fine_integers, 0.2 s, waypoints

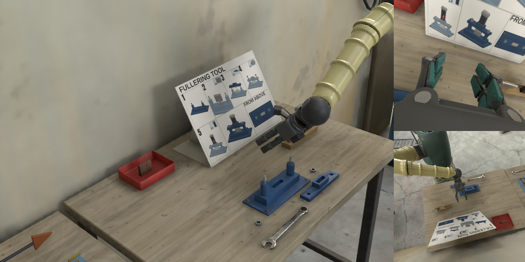R 747 -32 98, 68 -17 -71, -25 -97 0, 68. Base. Camera 223 1330 988, 44 -74 -50, -87 -48 -5
74690,-3224,9807,27985,-3585,11543,6757,0,0,0

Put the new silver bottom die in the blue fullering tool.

72860,-8378,9737,28060,-3648,11322,6758,-2,1,3
